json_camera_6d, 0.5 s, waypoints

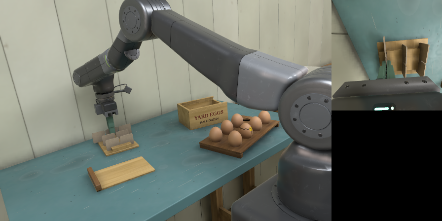R -205 76 1041, 11 95 31, 44 23 -87, 2. Base. Camera 405, -11 -95 -30
{"arm": {"position": [-0.205, 0.076, 1.041], "rotation": [0.893, -0.233, 0.386, 0.436, 0.228, -0.870], "gripper": 0.002}, "base": [0.000, 0.000, 0.000]}

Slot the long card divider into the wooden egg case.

{"arm": {"position": [-0.187, -0.008, 1.021], "rotation": [0.893, -0.232, 0.386, 0.436, 0.230, -0.870], "gripper": 0.000}, "base": [0.000, 0.000, -0.001]}
